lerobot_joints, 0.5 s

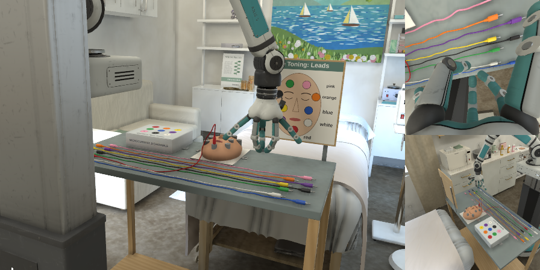R joints 43 46 104 1 29 116, 437 -352 125, 0 0 -100, -94 -34 0, 22, tips 0 -19 146, 112 -36 129, 11 15 146, -11 15 146, -113 -36 129. Torso joints 877. Base. Camera -589 -612 430, 88 40 -25, 41 -91 3
{"j1.pos": 43.3, "j2.pos": 46.3, "j3.pos": 104.2, "j4.pos": 0.7, "j5.pos": 29.4, "j6.pos": 116.0, "grip.pos": 14, "thumb_x.pos": 0.0, "thumb_y.pos": -19.2, "thumb_z.pos": 146.2, "index_x.pos": 112.4, "index_y.pos": -36.4, "index_z.pos": 129.5, "middle_x.pos": 11.2, "middle_y.pos": 15.2, "middle_z.pos": 146.4, "ring_x.pos": -10.6, "ring_y.pos": 15.1, "ring_z.pos": 146.3, "little_x.pos": -112.8, "little_y.pos": -36.4, "little_z.pos": 129.0, "t1.pos": 877.4, "forward.pos": 0.0, "left.pos": 0.0, "turn_left.pos": 0.0}

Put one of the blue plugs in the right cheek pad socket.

{"j1.pos": 56.2, "j2.pos": 58.0, "j3.pos": 93.5, "j4.pos": 0.3, "j5.pos": 28.7, "j6.pos": 121.8, "grip.pos": 14, "thumb_x.pos": 0.0, "thumb_y.pos": -19.2, "thumb_z.pos": 146.2, "index_x.pos": 112.9, "index_y.pos": -36.5, "index_z.pos": 129.9, "middle_x.pos": 11.2, "middle_y.pos": 15.4, "middle_z.pos": 146.4, "ring_x.pos": -10.1, "ring_y.pos": 14.9, "ring_z.pos": 146.3, "little_x.pos": -112.9, "little_y.pos": -36.3, "little_z.pos": 128.9, "t1.pos": 877.5, "forward.pos": -0.1, "left.pos": 0.1, "turn_left.pos": 0.0}
